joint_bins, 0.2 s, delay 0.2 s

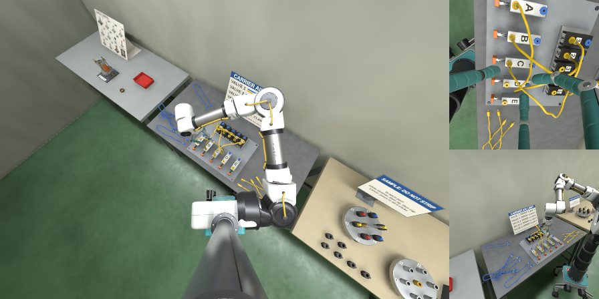R joints 116 1 -109 106 110 -79 157, 450 95 278, 5 -22 -97, 50 -84 21, 45, tips 0 -47 200, 17 10 199, -17 10 199. Torso joints 505. Base. Head -2 69. Camera 34 -11 1144, 36 -1 -93, -4 -100 0

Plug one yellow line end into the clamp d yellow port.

128 128 128 128 128 128 128 65 128 128 128 128 128 128 128 128 128 128 110 148 106 128 128
